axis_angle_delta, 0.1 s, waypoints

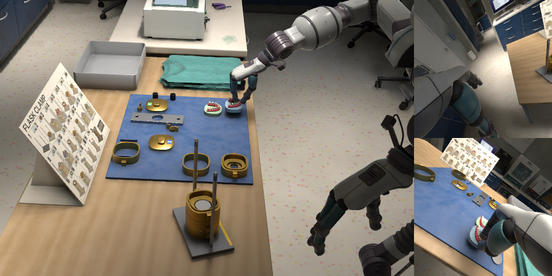R 595 -502 72, 7 0 -100, 100 1 7, 0, tips 21 45 153, 24 70 155, 9 55 80. L 476 491 322, 1 0 -100, -92 -39 -1, 119, tips 22 14 152, 30 -130 154, 6 -130 154. Base. Camera 791 1243 1019, -4 -84 -54, -100 2 4

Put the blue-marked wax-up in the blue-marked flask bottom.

right position: 0.3 2.2 2.5; rotation: -0.55 0.13 -0.83 0.5; gripper: 0.0; thumb: 0.2 0.9 -0.3; index: 0.2 -1.0 -0.4; middle: 0.0 0.0 0.0
left position: 0.0 0.1 0.0; rotation: -0.18 0.19 -0.96 0.5
base: 0.0 -0.1 0.0
